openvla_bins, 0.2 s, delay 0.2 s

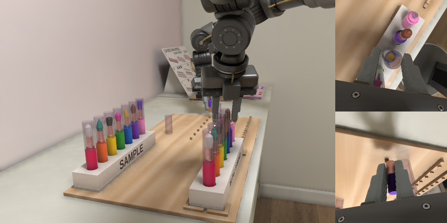R 166 -18 1174, 12 96 -24, 98 -8 17, 13. L 131 10 686, 4 78 63, 100 -4 -2, 33. Base. Camera 315, -4 -97 -24

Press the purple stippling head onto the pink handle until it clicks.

126 112 94 128 119 126 0 126 109 121 128 128 128 77 128 128 128
